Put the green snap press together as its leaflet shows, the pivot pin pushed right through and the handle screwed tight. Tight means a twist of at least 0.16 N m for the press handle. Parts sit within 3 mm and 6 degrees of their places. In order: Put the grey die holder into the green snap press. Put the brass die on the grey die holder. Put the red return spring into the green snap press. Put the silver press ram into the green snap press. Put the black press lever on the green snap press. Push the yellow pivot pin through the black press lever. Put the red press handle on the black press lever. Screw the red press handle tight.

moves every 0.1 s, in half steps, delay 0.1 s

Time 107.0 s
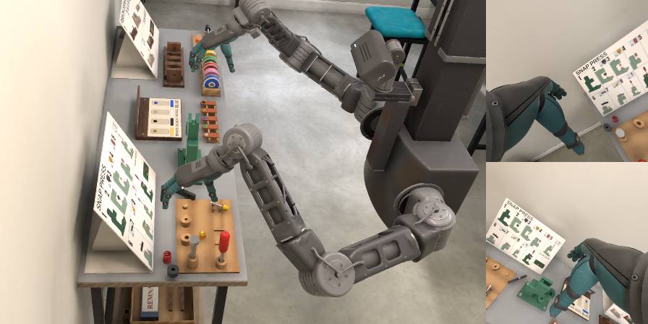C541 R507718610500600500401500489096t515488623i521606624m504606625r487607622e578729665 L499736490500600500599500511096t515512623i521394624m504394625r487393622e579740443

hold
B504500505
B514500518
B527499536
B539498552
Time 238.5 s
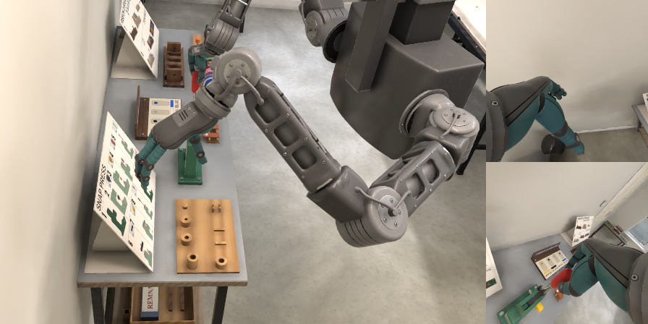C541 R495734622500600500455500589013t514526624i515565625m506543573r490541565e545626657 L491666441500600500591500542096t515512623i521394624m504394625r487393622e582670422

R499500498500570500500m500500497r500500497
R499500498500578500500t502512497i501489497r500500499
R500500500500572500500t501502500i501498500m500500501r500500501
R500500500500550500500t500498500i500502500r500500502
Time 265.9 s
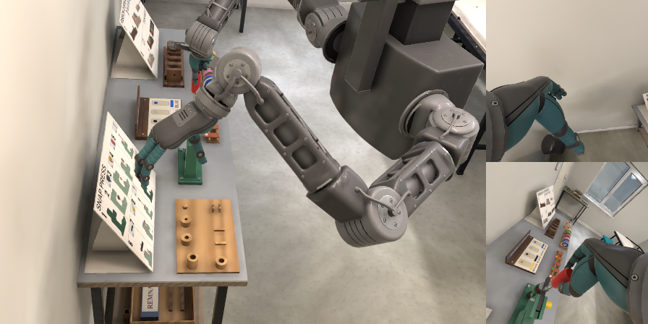C541 R495734622500600500494500600021t514522624i516571626m506544573r490541565e541641662 L491666441500600500591500542096t515512623i521394624m504394625r487393622e581670422

R500500500500432500500
R503500501500446500500t501507500i500495500
R501498502500464500500i500494500
R500498500500482500500i500494500
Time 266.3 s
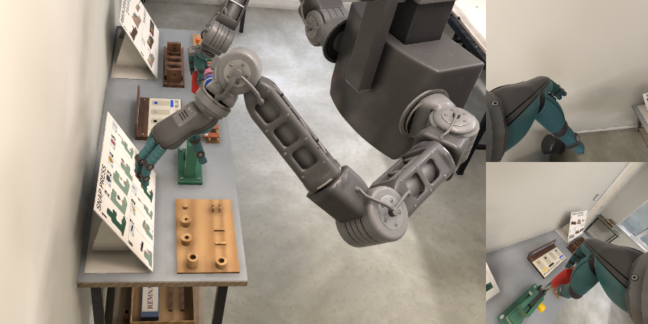C541 R495734622500600500454500589022t515521624i515573626m506544574r490541566e546631660 L491666441500600500591500542096t515512623i521394624m504394625r487393622e582670422

R499500498500494500500t500505500i500494500
R500500500t500499500i500494500
Ri500494500
Rt500505499i500494499
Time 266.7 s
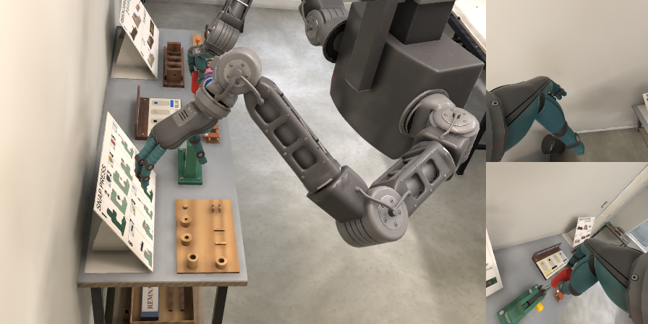C541 R495734622500600500447500585015t515525625i515566626m506544574r490541566e548628659 L491666441500600500591500542096t515512623i521394624m504394625r487393622e582670422

R500500500500508500500t501514497i501490497m500500497r500500497
R499500498500528500500t502521494i503485494e482524503
R499500498500552500500m500500497r500500497
R499500498500570500500t503520494i503483494m500500497r500500497
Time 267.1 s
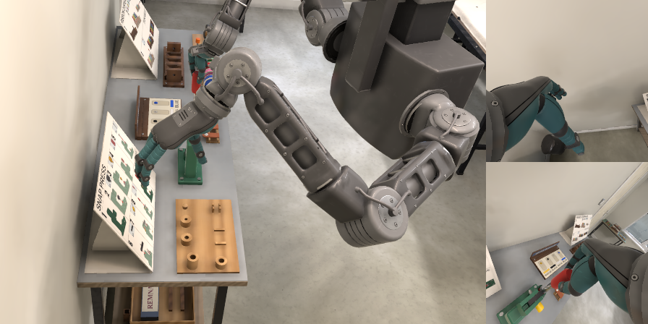C541 R495734622500600500459500591012t514528624i516565625m506544572r490541563e544633660 L491666441500600500591500542096t515512623i521394624m504394625r487393622e581670422

R500500500500578500500t502512497i501488497m500500498r500500498
R500500500500572500500t501502500i500497500m500500501r500500501e475578513
R500500500500550500500t500498500i499501500
R500500500500504500500t500496500i500503500
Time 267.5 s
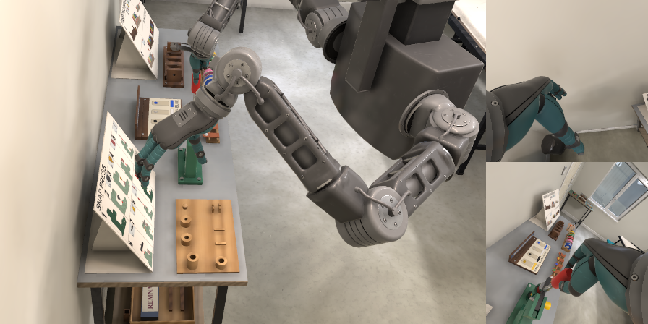C541 R495734622500600500510500600013t514527624i516566626m506544570r490541562e539649663 L491666441500600500591500542096t515512623i521394624m504394625r487393622e581670422

R500500500500462500500t501493500i500507500m500500501r500500501
R500500500500434500500t501492500i500508500m500500502r500500502
R500500500500426500500t501496500i500504500
R501500502500432500500t500499500e532424483
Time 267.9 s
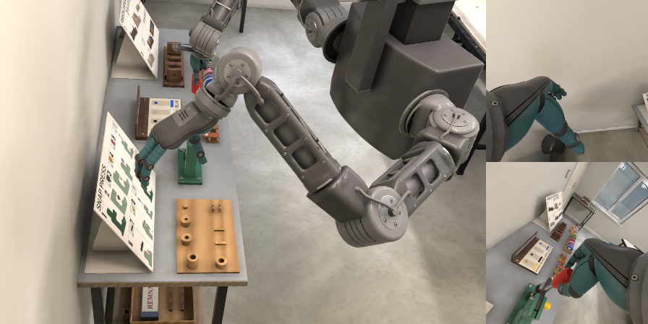C541 R495734622500600500481500598023t515520624i515574626m506544573r490541564e543637661 L491666441500600500591500542096t515512623i521394624m504394625r487393622e582670422

R501500502500444500500t500506500i499494500m500500501r500499501
R500498500500464500500
R500498500500482500500i500494500
Rt500504500i500493499
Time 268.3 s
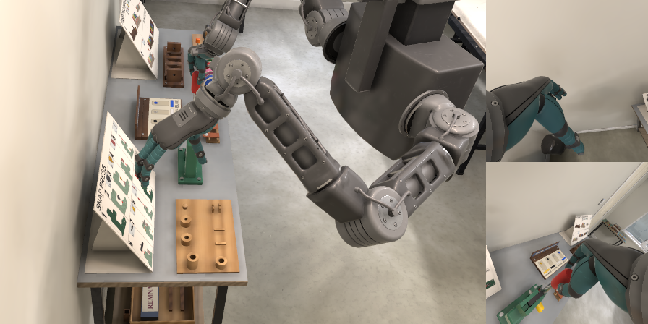C541 R495734622500600500448500586017t515525624i515569626m506544574r490540566e547629659 L491666441500600500591500542096t515512623i521394624m504394625r487393622e581670422

Rt500504500i501493500
Rt500501500i500494500
Rt500503499i500496499
R500500500500508500500t501510497i502490496m500500498r500501498
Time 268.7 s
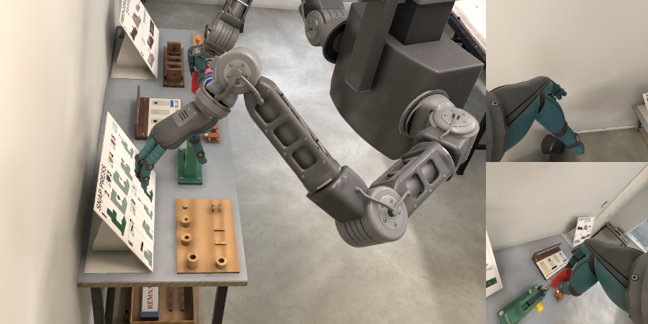C541 R495734622500600500447500585014t515525625i515565626m506544574r490540566e548628659 L491666441500600500591500542096t515512623i521394624m504394625r487393622e581670422

R500502500500528500500t502517495i503485494m500500497r500500497
R499500498500552500500t502518495i503484494
R499500498499570498500i502484495m500500497r500500497e464574515
R499500498499578498500t502511497i501490497r500500499
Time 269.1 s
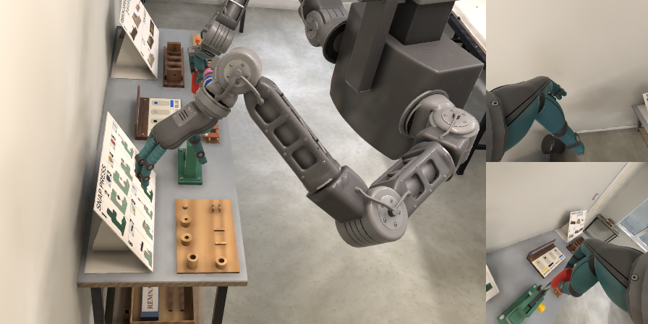C541 R495734622500600500471500596012t514527624i516564625m507544571r490540563e543638661 L491666441500600500591500542096t515512623i521394624m504394625r487393622e581670422

R500500500500572500500t500502500i500498500m500500501r500500501
R502500499500550500500t500498500i500502500e481546501
R500500500500504500500t500496500i500503500
R500500500500462500500t501493500i500507500m500500501
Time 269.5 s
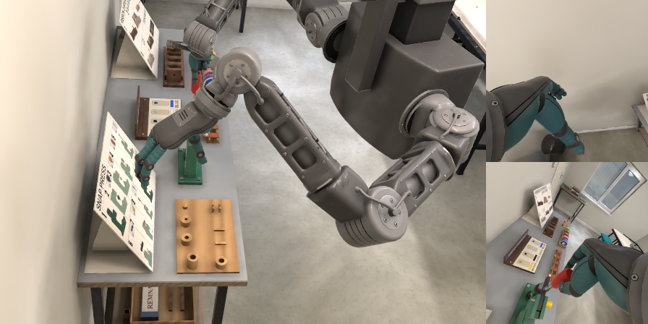C541 R495734622500600500513500599015t514526624i516566625m507544571r490540563e539647663 L491666441500600500591500542096t515512623i521394624m504394625r487393622e582670422

R500500500500434500500i500508500m500500502r500500501
R501500502500426500500t501498500i500505500r500500502e530420484
R501500502500432500500i499501500
R503498501500446500500t500506500i499496500m500500501r500500502
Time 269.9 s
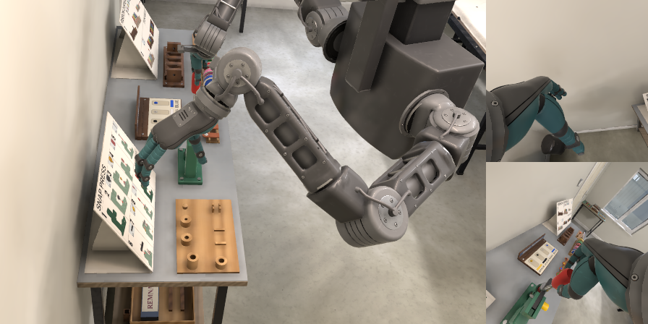C541 R495734622500600500468500595023t515520624i516574625m507544573r490540565e545633660 L491666441500600500591500542096t515512623i521394624m504394625r487393622e582670422

R500498500500464500500
R500500500500482500500i500495500
Rt500503500i500495500
R500500500500498500500t500503500i500495500
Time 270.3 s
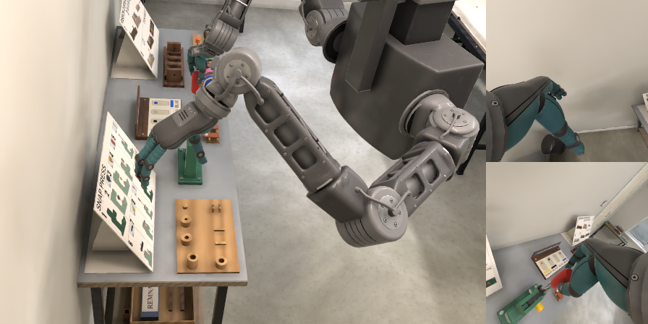C541 R495734622501600500447500585016t515525624i515569625m507544574r490540566e547628659 L491666441500600500591500542096t515512623i521394624m504394625r487393622e581670422

Rt500503500i500495500
Rt500499500i500499500
R500500500500508500500t500506499i501493498m500500499r500500499
R500500500500530500500t501513497i502487496m500500497r500500497
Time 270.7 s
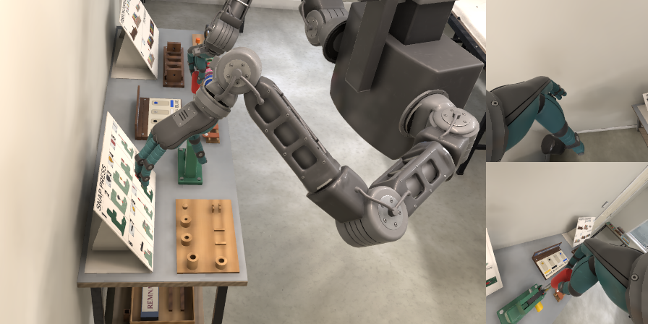C541 R495734622501600500447500585014t515526624i515566626m507544574r490540566e548628659 L491666441500600500591500542096t515512623i521394624m504394625r487393622e581670422

R499500498498552501500t502518495i503483495e472548509
R499500498498570501500i502485495m500500497r500500497
R499500498500578500500t502511497i501489497r500500499
R500500500502572499500t501502500i500498500m500500501r500500501e472582512
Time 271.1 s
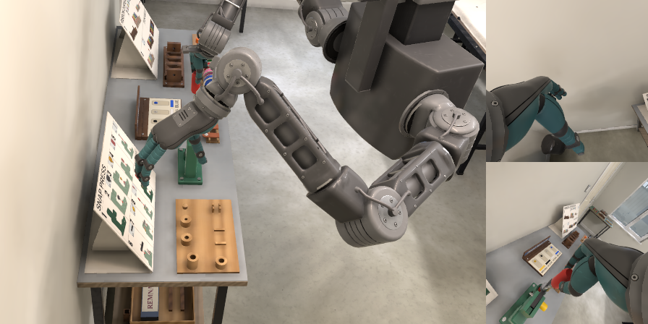C541 R495734622500600499485501599012t514528624i516565625m507544571r490540563e541642662 L491666441500600500591500542096t515512623i521394624m504394625r487393622e581670422

R500500500502550499500t500498500i500502500m500500502r500500502
R500500500500504500500t500496500i500504500
R500500500500462500500t501493500i500507500
R500500500500434500500i500508500m500500501r500500501
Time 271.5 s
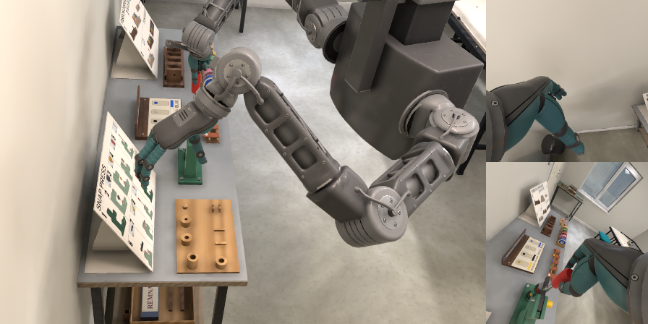C541 R495734622500600500506500600016t514525624i515568625m507544572r490540565e540645663 L491666441500600500591500542096t515512623i521394624m504394625r487393622e581670422

R500500500500426500500t501497500i500504500m500500502e529418485
R501500502500432500500r500500501
R501500502500446500500t501506500i500495500m499500501
R500500500500464500500
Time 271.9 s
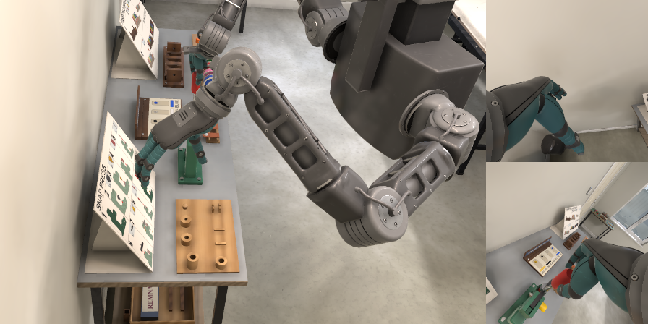C541 R495735622500600500458500591023t515521624i515573625m507544574r490540566e546631660 L491666441500600500591500542096t515512623i521394624m504394625r487393622e582670422

R500498500500482500500i500495500
Rt500504500i500495500
Ri500495500
R500500500500500500500t500498500i500495500
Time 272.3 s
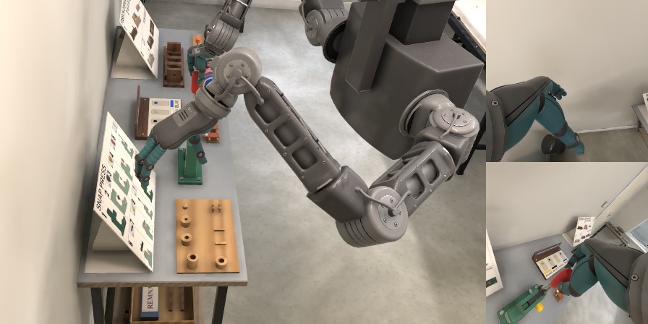C541 R495734622500600500447500585015t515526624i516568626m506544574r490540566e548629659 L491666441500600500591500542096t515512623i521394624m504394625r487393622e582670422

Rt500501500i500498500
R500500500500506500500t500508498i500493498m500500499r500500499
R500500500498528501500t501515496i502487495m500500497r500500497
R500500500498552501500t501517495i502483494e474546508
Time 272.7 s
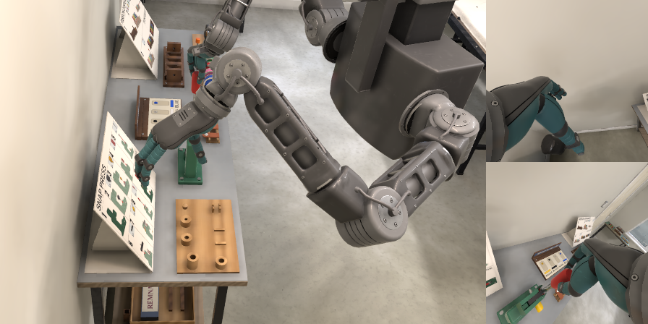C541 R495734622500600500450500587013t515526624i515565625m506544573r490540565e546631660 L491666441500600500591500542096t515512623i521394624m504394625r487393622e581670422

R500500500500572500500m500500497r500500497
R500500500500578500500t502511497i501489497r500500499
R500500500500572500500t501502500i501498500m500500501r500500501
R500500500502550499500t500498500i500502500r500500502
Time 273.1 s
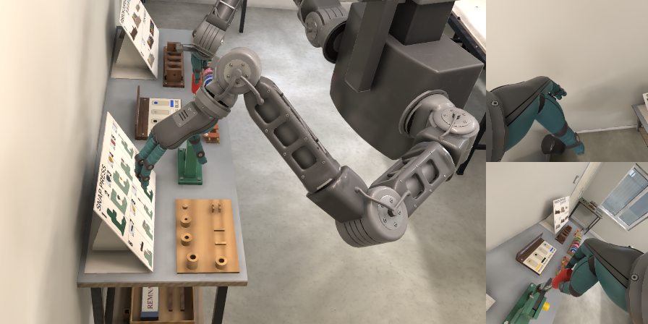C541 R495734622499600500499500600012t514527624i515565625m506544570r490540562e540646663 L491666441500600500591500542096t515512623i521394624m504394625r487393622e581670422

R500500500502504499500t500496500i500504500
R502500499500462500500t501493500i500507500m500500501
R500500500500434500500i500508500m500500502r500500501e520420486
R501500502500426500500t501498500i500504500r500500502
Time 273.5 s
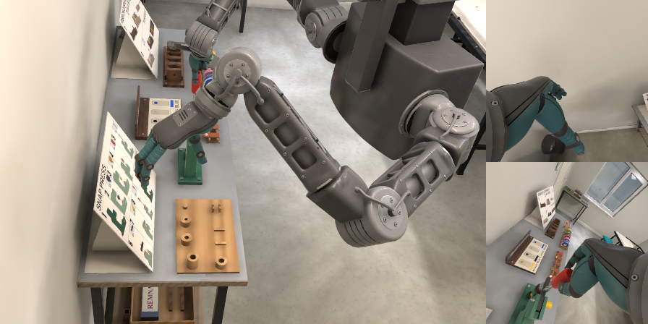C541 R495734622500600500495500600020t514522624i516570625m506544572r490540564e542642662 L491666441500600500591500542096t515512623i521394624m504394625r487393622e581670422

R501500502500432500500i499501500
R503500501500444500500t500506500i499496500m500500501
R500498500500464500500
R500498500500482500500i500495500
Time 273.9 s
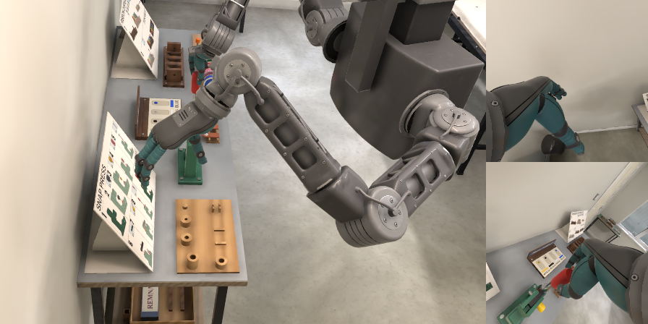C541 R495735622500600500454500589021t515522624i515573625m506544574r490540566e546631660 L491666441500600500591500542096t515512623i521394624m504394625r487393622e582670422

Rt500503500i500495500
R500500500t500503500i500495500
Rt500503500i500495500
Rt500499500i500495500
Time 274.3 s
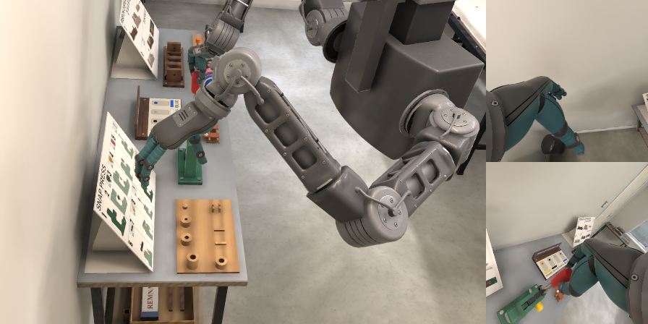C541 R495734622500600500447500585014t515526624i515567625m506544574r490540566e548629660 L491666441500600500591500542096t515512623i521394624m504394625r487393622e582670422

R500500500500508500500t500504499i500495499
R500500500500528500500t501511497i502489497m500500497r500500497e483524504
R499502498500552500500t502518495i503485495
R499502498500570500500m500500497r500500497
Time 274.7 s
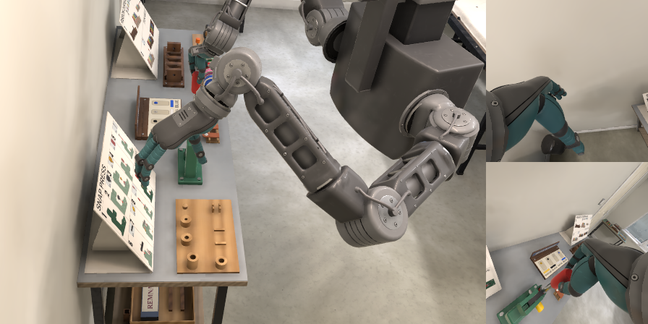C541 R495734622500600500459500591012t514527624i516565625m506544573r490540565e545634661 L491666441500600500591500542096t515512623i521394624m504394625r487393622e581670422

R499500498500578500500t502511497i501491497r500500499e467584516
R500500500500572500500t501502500i500498500m500500501r500500501
R500500500500550500500t500497500i499501500m500500502r500500502e483548504
R500500500499504498500t500495500i499503500
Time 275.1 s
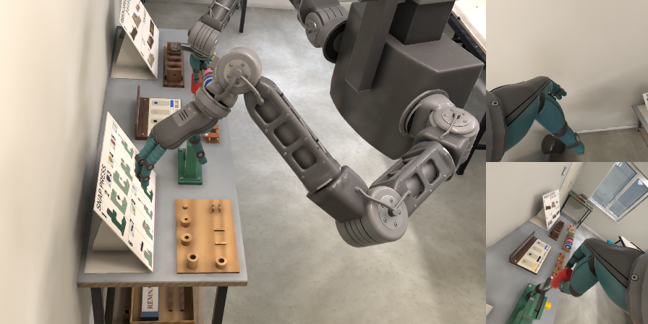C541 R495734622500600500509500600013t514527624i516566626m506544571r490540563e539649663 L491666441500600500591500542096t515512623i521394624m504394625r487393622e581670422

R500500500500462500500t501492500i500508500
R500500500500434500500i500509500m500500501r500500501
R500500500500426500500t501498501i500505500m500500501e527418483
R500500500500432500500i499500500r500500501
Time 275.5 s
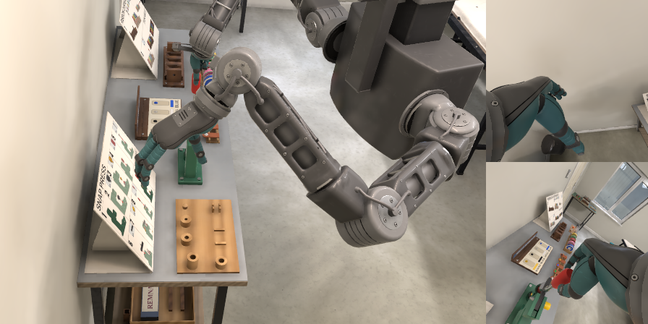C541 R495735622500600500480500598024t515520624i516574626m506544573r490540565e543637661 L491666441500600500591500542096t515512623i521394624m504394625r487393622e582670422

R501498502500446500500t500506501i499495500m500500501
R501500502500464500500t500507500i499495500
R500498500500482500500t500507500i500494500
Rt500506500i500494500
